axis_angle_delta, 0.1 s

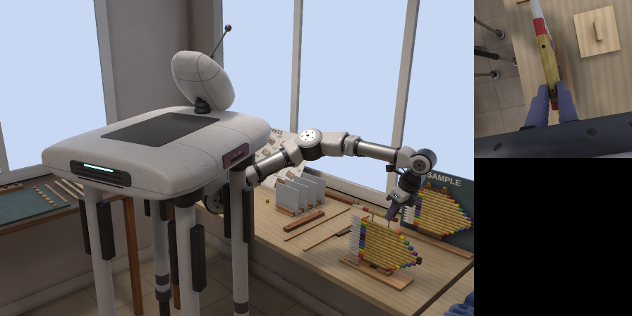R 451 -532 1008, 12 34 -93, 94 -33 0, 13. Base. Camera -920 -713 1665, 83 45 -33, 48 -88 -1

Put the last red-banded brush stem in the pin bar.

position: 0.0 0.0 -1.5; gripper: 0.0
base: 0.0 0.0 0.0
